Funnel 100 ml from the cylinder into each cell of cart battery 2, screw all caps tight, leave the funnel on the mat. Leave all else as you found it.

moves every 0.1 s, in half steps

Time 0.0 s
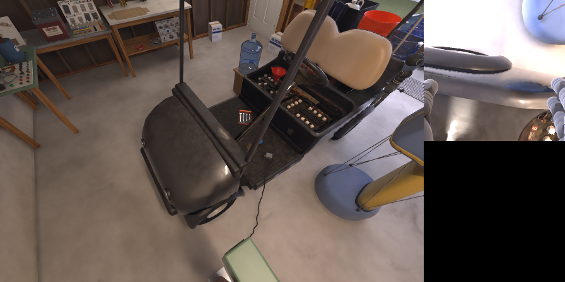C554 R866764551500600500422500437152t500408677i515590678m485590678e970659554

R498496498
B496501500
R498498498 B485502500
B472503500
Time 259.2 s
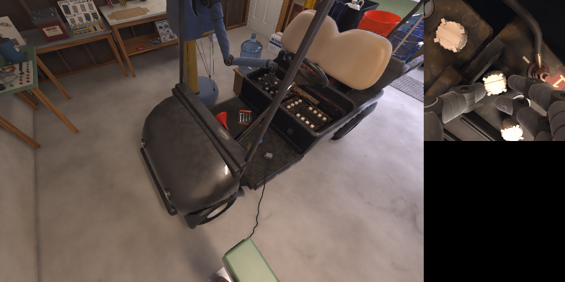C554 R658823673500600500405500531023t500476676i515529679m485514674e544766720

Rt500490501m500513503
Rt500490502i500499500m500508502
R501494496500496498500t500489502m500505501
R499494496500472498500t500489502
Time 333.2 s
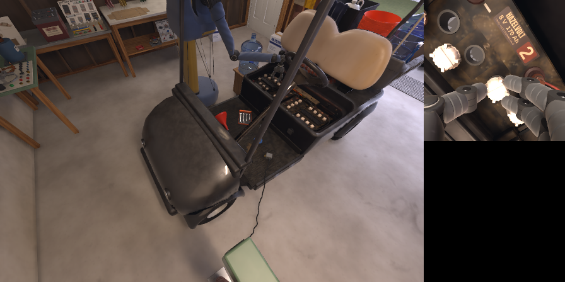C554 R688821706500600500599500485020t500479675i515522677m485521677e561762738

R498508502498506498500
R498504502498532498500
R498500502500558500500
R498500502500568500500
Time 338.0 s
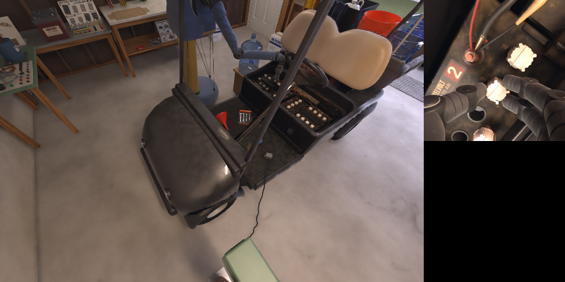C554 R689823707500600500452500412021t500478676i515521678m485522678e571756737

R498494500500504500500
R498494500500522500500
R498494500500542500500t500521491i500485494m500484494
R498494498500552500500t500523490i500483494m500482494
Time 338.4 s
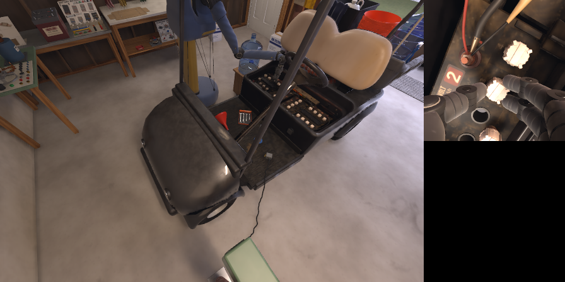C554 R689823707500600500438500421020t500478676i515520678m485522678e573755737

R498494500500556500500t500526489i500482493m500480493
R498494502500556500500t500527488m500479492e519488510
R496494501500552500500m500478492e511494506
R493494503500534500500i500486494m500476491
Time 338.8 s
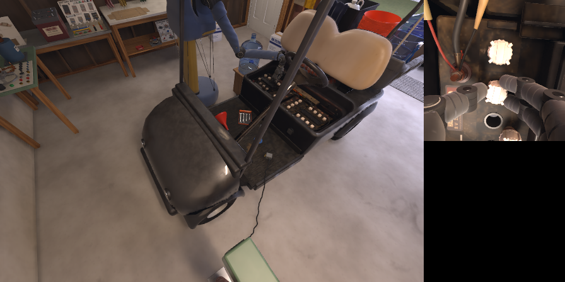C554 R690823705501600500413501451018t500479676i515515677m485524678e576753737

hold
Ri500490495m500475490
hold
Rt500520491i500492496m500481493
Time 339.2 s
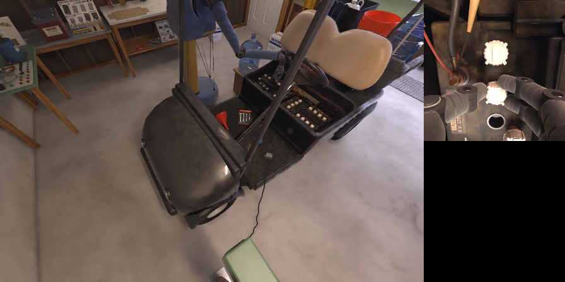C554 R690823705501600500411500454018t500479676i515515677m485524678e576753737

Rt500507498i500497499m500493499
R495492507t500499500i500501500m500501500
Rt500498500i500502500m500502500
R494492509t500497500i500503500m500503500
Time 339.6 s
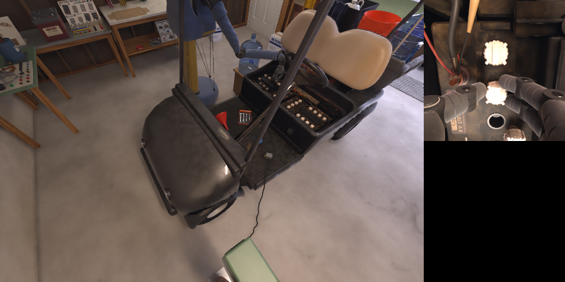C554 R690823705501600500411500455021t500477677i515515677m485526679e576753737

R494490509t500496500i500505500m500503500
R493490507t500494500i500513500m500505500
R495492505i500512500m500502500
R498490502i500511500m500500499
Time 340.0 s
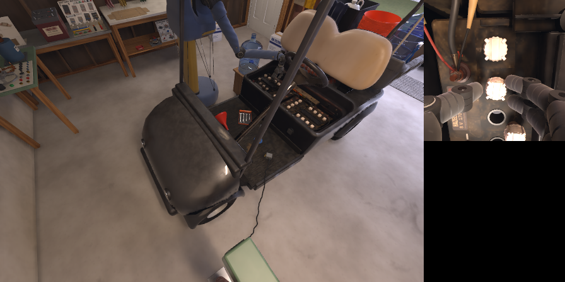C554 R690822707501600500410501456034t500471677i515526678m485531679e576753736

R498478500i500504500m500498499e498498487
R498472498i500499500e492502480
R498496498500500500500m500499500e500502508
R498524502e509500538
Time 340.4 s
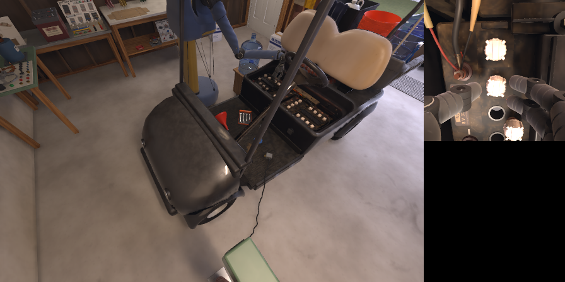C554 R690819706500600500410500456036t500470677i515530678m485529678e574754733

R497522504
hold
R498494500
hold
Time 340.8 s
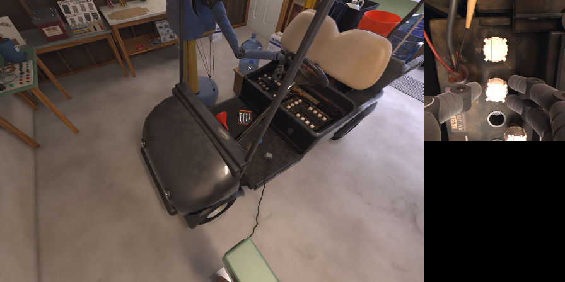C554 R690823706500600500410500456036t500470677i515529678m485529678e574754737

hold
hold
Rt500505500i500496500m500495500
hold
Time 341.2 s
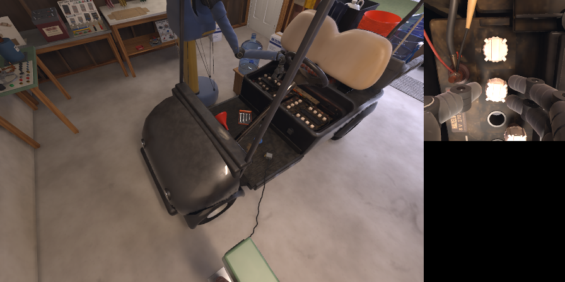C554 R690823706500600500410500456034t500471677i515528678m485528678e574754737

Rt500505500i500496500m500495500
Rt500505500i500496500m500495500
Rt500505500i500496500m500495500
Rt500500499i500496500m500500499
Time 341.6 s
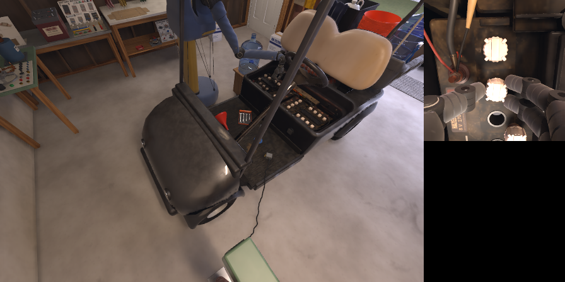C554 R690823706500600500410500456025t500476677i515523678m485523679e574754737

Rt500499499i500495500m500501499
Rt500511496i500494498m500491497
Rt500521492i500488495m500484495
Rt500521492i500487495m500484495
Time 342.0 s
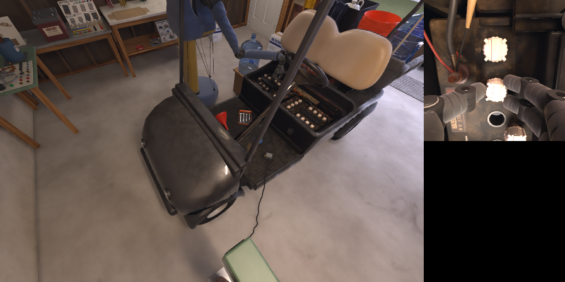C554 R690823706500600500410500456022t500478676i515521678m485522678e574754737

hold
Rt500519493
hold
hold
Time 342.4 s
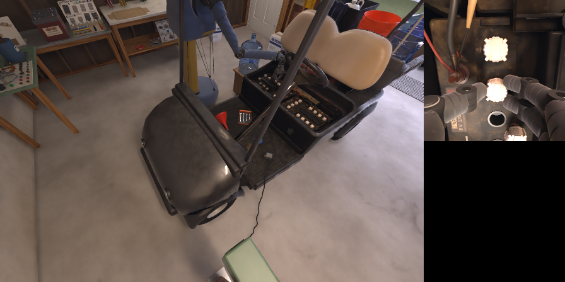C554 R690823706500600500410500456021t500478676i515521678m485522677e574754737

R498494500500512500500
R498494500500534500500
R498494500500548500500t500520492i500486495m500484495e516490511
R498494500500554500500t500522491i500484494m500482494
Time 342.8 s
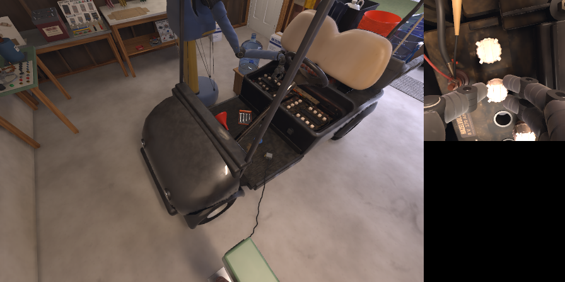C554 R690823706500600500403500476020t500479676i515520677m485523678e576753737

R496494499500554500500t500524489i500484493m500478492e511494508
R496494501500554500500t500525488i500484493m500476491e505498505
R495494503500544500500i500486494
R497494507500524500500m500474491e508496510
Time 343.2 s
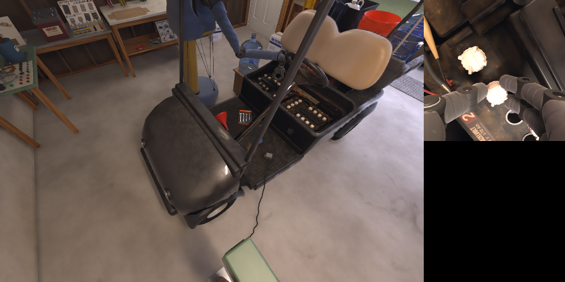C554 R690823705500600500401500512018t500480676i515516676m485525678e576753737

R499494508
Ri500490495m500474490
hold
Rt500513495i500495498m500486496
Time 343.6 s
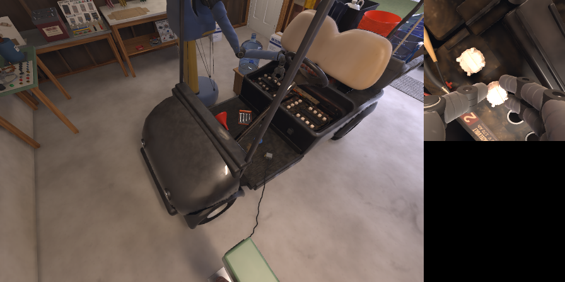C554 R690823705500600500401500514018t500480676i515516676m485525678e576753737

R499492508t500499500i500499500m500499500
Rt500498500i500501500m500501500
R498490510t500497500i500503500m500502500
Rt500497500i500504500m500503500
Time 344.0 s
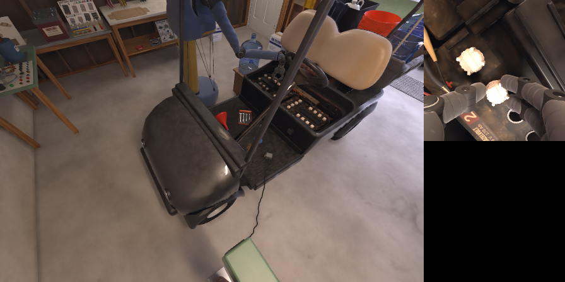C554 R690822705500600500401500515023t500477676i515519678m485527679e576753736

R499490506t500495500i500508500m500505500
Rt500494501i500509500m500502500
R497492504i500509500m500500499
R498488500i500507500
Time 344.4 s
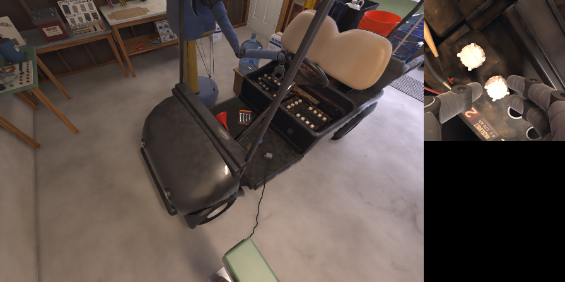C554 R690822706500600500401500515035t500471677i515528678m485530678e576753736

R498478498t500499500i500502500
R498478500500490500500i500499500m500499500e490504490
R498488502500470500500
R496504501500468500500
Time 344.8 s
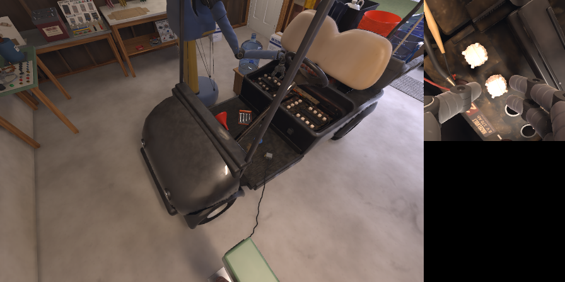C554 R690819706500600499400500505036t500470677i515530678m485529678e573754733

R498518502
R498520502
R498508502500500498500
hold
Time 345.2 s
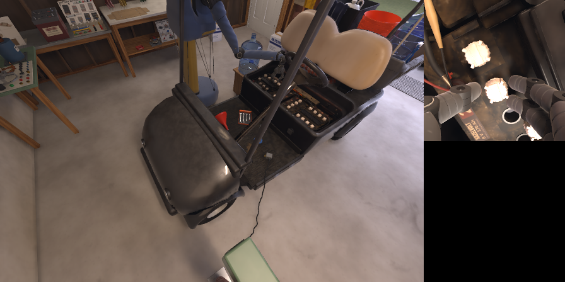C554 R690823706500600500400500498036t500470677i515529678m485528678e573755737

hold
hold
Rt500505500i500496500m500496500
hold
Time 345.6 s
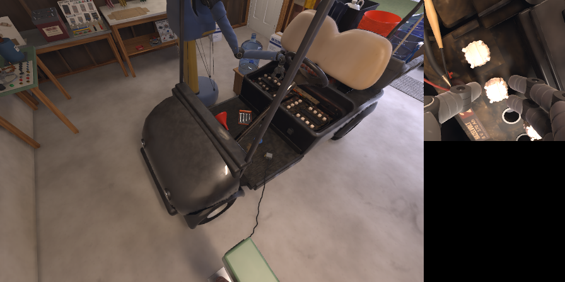C554 R690823706500600500400500498035t500471677i515529678m485528678e573755737

Rt500505500i500496500m500496500
Rt500505500i500496500m500496500
Rt500505500i500496500m500496500
Rt500502500i500496500m500495500
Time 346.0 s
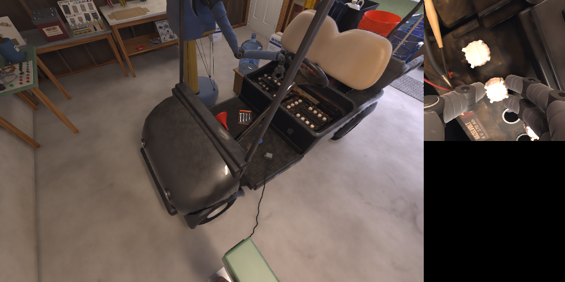C554 R690823706500600500400500498025t500477677i515524678m485524678e573755737

Ri500501500m500499500
Rt500511496i500493498m500493498
Rt500521491i500486495m500485494
Rt500528487i500480493m500479492
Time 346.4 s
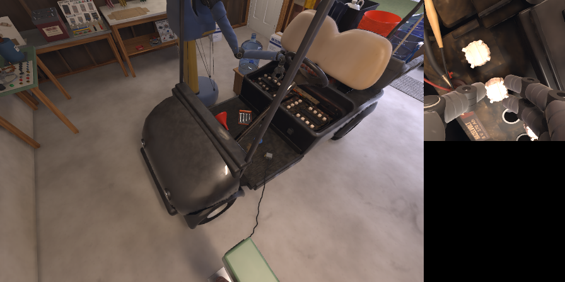C554 R690823706500600500400500498021t500478677i515522678m485522678e573755737

R498494500i500481493
Ri500481493
hold
hold
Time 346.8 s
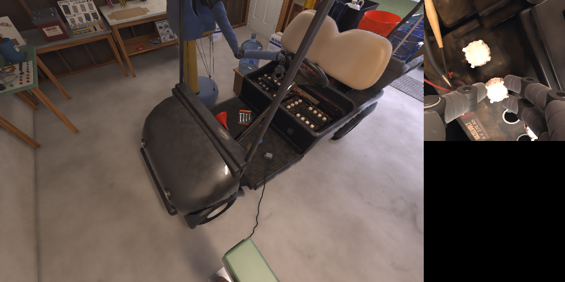C554 R690823706500600500400500498020t500479676i515522677m485522678e573755737

R498494500500516500500
R498494498500544500500
R496494497500562500500
R496494499500568500500e517490507
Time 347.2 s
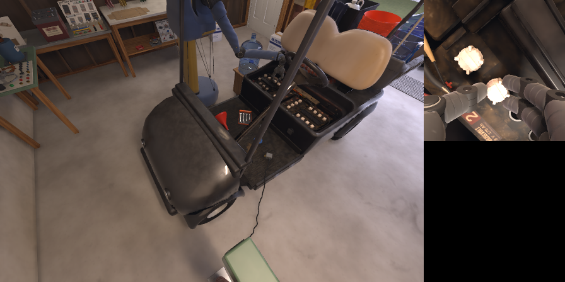C554 R690823705500600500403500525019t500479676i515519677m485522678e576753737

R498494502500554500500i500484494m500479492
R497494504500528500500i500486494m500477491
hold
hold
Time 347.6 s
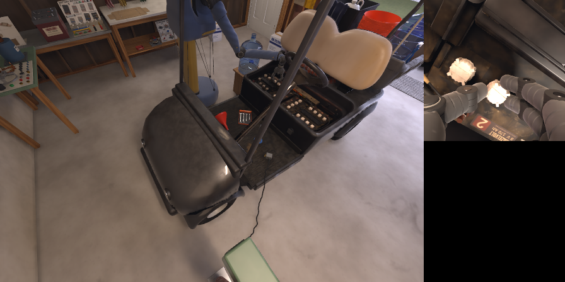C554 R689823705500600500412500547019t500479676i515517677m485524678e576753737

R499492506t500520492i500491497m500481494
Rt500507498i500497499m500493499
R501490506t500499500i500501500m500501500
R501490506t500498500i500502500m500502500
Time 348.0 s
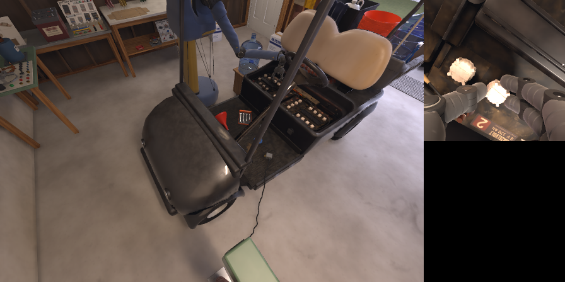C554 R689823705500600500412500547021t500478677i515518677m485526679e576752737

R501490506t500497499i500503499m500503499
R500488508t500496500i500505500m500503500
Rt500494500i500510500m500505500
R500488502i500509500m500502500e502498502
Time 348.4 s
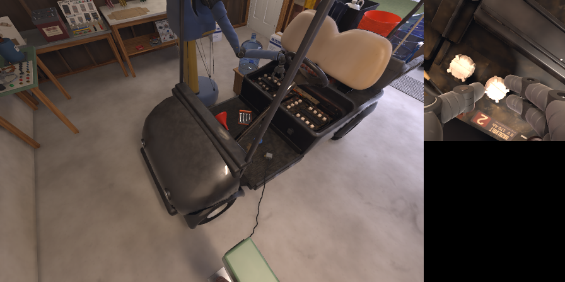C554 R690822706500600500412500548030t500474676i515524678m485529678e577752736

R498482500i500508500m500499500e497500493
R496476499500496500500i500503500e492502486
R497476506500470500500t500499500i500499501e483510491
R494482511500444500500e480514500
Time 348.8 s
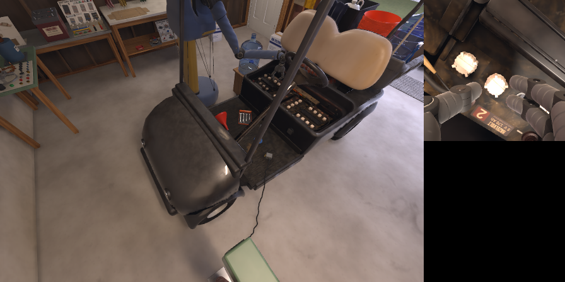C554 R690818706500600500408500539036t500471676i515530678m485529678e573754732

R491496513500434498500
R493506513500438498500i500499500
R496520509500464500500
R500522502500488498500
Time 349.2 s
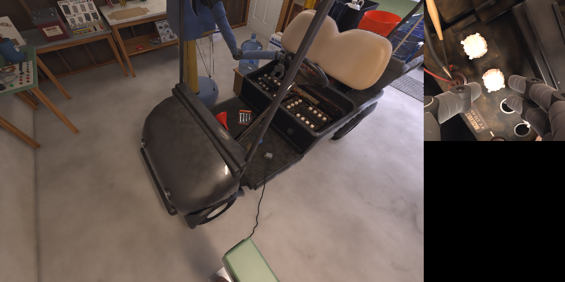C554 R689820708500600499400500499036t500470676i515529678m485528678e569757734

R498514502
hold
hold
hold
